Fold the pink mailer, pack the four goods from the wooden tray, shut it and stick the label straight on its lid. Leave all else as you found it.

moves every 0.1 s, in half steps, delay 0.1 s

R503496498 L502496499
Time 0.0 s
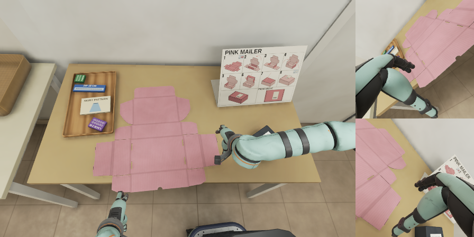C561 R547669321500600500488500599081t513490603i518589604m503590605e623605298 L464679264500600500511500401081t513510603i518411604m503411605e459653170

R503490498e494482492 L503490498e496478495
R502474496e489450478 L502474496e493438490
R502456496501500502500e486430471 L502458496501500502500e492414489
R502450496e485426469 L502452496e490412493
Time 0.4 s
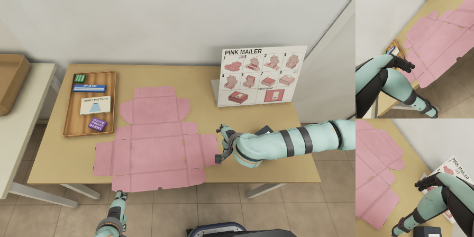C561 R547664321500600500489500599081t513490603i518589604m503590605e622595294 L464674264500600500511500401081t513510603i518411604m503411605e458642168

R503456498e485434472 L502456496e490422497
R503470500e485452479 L502468499e493438500
Re487472485 Le491462501
R501498502 L502496503
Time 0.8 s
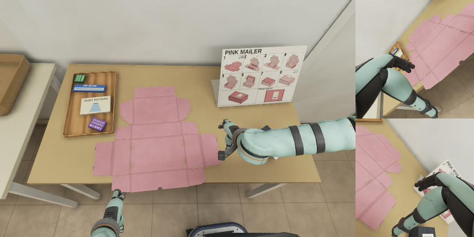C561 R547658321500600500489500599081t513490603i518589604m503590605e619584289 L464668264500600500511500401081t513510603i518411604m503411605e457628168

hold
L503494498500500500500
R504494495500500500500
hold
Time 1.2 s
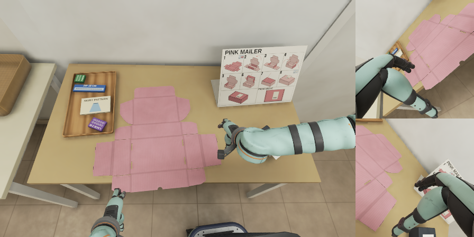C561 R547658321500600500489500599081t513490603i518589604m503590605e619584288 L464668264500600500511500401081t513510603i518411604m503411605e457628168

R503496498 L502496499 B500504500
B501512500
B503522499
B504532499
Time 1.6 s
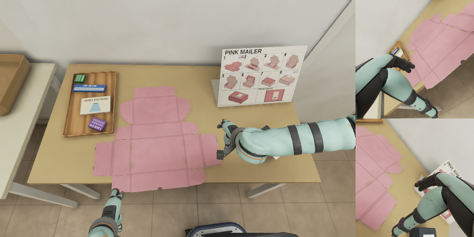C561 R544658321499600500489500599081t513490603i518589604m503590605e614584288 L460667264499600500511500401081t513510603i518411604m503411605e451628168

B505542499
B506549499
B506555498
B507559498
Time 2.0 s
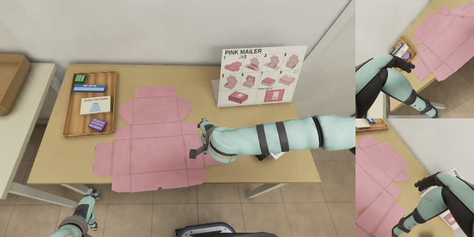C561 R522658321500600500489500599081t513490603i518589604m503590605e593584288 L438668265500600500511500401081t513510603i518411604m503411605e430628169

B507562498
B507563498
B507563498
B507561499
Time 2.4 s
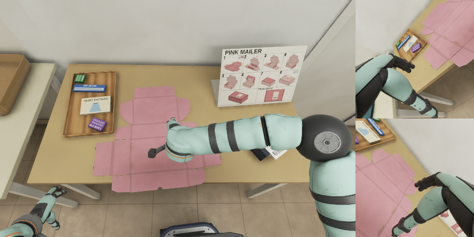C561 R494658321500600500490500599081t513490603i518589604m503590605e566584288 L410668266500600500510500401081t513510603i518411604m503411605e402628170

B507558499
B506552498
B505545498
B505537499
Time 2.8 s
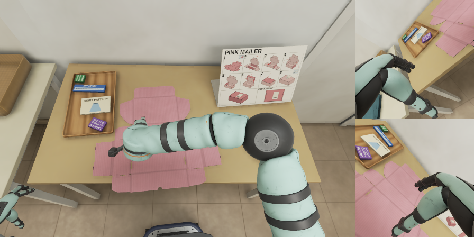C561 R471658322500600500490500600081t513490603i518589604m503590605e543584288 L387668267500600500510500400081t513510603i518411604m503411605e378628171

B504528500
B502518500
B501509499
hold
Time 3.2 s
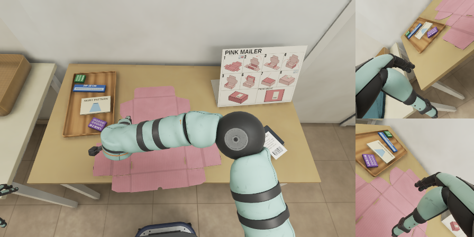C561 R462658322500600500490500600081t513490603i518589604m503590605e534584289 L378668267500600500509500400081t513510603i518411604m503411605e369628171

hold
L503496498
hold
hold
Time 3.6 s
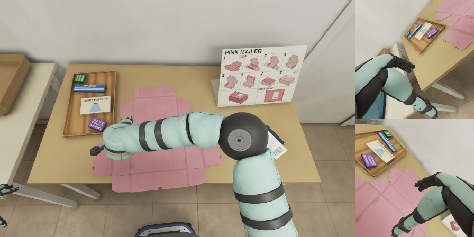C561 R463658322500600500490500600081t513490603i518589604m503590605e534584289 L379668267500600500509500400081t513510603i518411604m503411605e369628171

hold
Li499500500m500511500
R506496498 Li497500500m500533492
Li496500500m501547473
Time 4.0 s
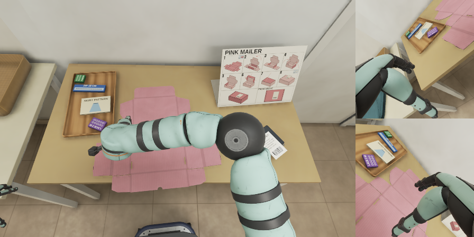C561 R463658322500600500490500600081t513490603i518589604m503590605e534584289 L378668267500600500509500400080t513510603i517411604m503425604e369628171

Li496500500m502539461
Lm502519467
hold
Lm500501494
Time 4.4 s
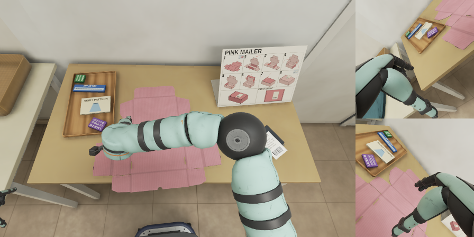C561 R463658322500600500490500600081t513490603i518589604m503590605e534584289 L378668267500600500509500400060t513511603i513412604m505463565e369628171

hold
hold
Ri499500500m500489500 Lm500500499
Ri497500500m500467492
Ri496500500m501453473
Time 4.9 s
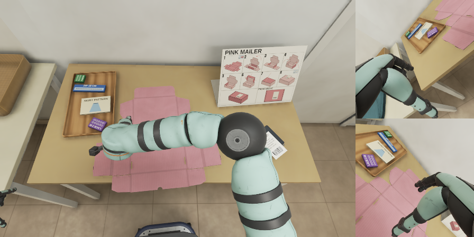C561 R463658322500600500490500600080t513490603i517589604m503575604e534584289 L379668267500600500509500400060t513511603i513412604m505463562e369628171

Ri496500500m502461461
Rm502480467
hold
Rm500499493
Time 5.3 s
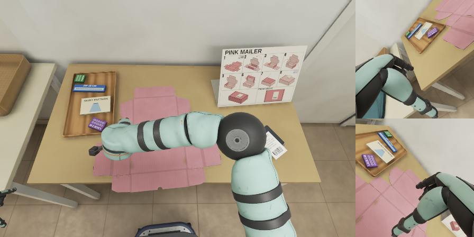C561 R463658322500600500490500600060t513489603i513588604m505537565e534584289 L378668267500600500509500400060t513511603i513412604m505463562e369628171

Rm500500498
hold
R500502493495502504500
R494510482487508512500e501508504
R487518468476514522500e504516509
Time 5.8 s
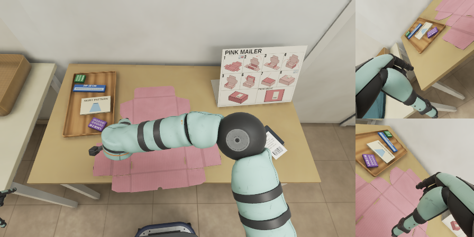C561 R462659321498600497492503600060t513489603i513588604m505537563e534584289 L378668267500600500509500400060t513511603i513412604m505463562e369628171

R477526455465522530500e507522513
R469526443452530537500e510532517
R459520433441536545500e518534519
R450508427430542553500e524544522
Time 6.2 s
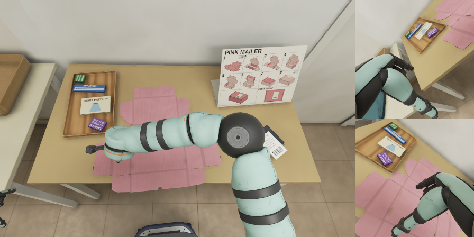C561 R455665310471591471506532594060t513489603i513588604m505537563e537590293 L378668267500600500509500400060t513511603i513412604m505463562e369628171

R437486430419546558500e526552523
R429456443412548566500e530562525
R427424471408552574500e538572525
R437394511405558581500e541580522
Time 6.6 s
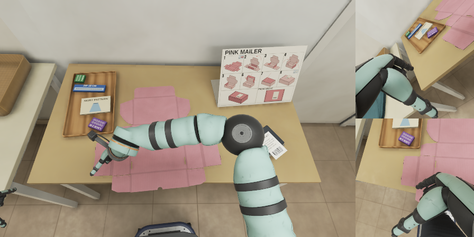C561 R439658295423538448506584554060t513489603i513587604m505537563e543603298 L378668267500600500509500400060t513511603i513412604m505463562e369628171

R457376563404566586500e547588518
R493376621403578587500e551596513
R541396673399588585500e555598505
R594438709397596579500e555600497
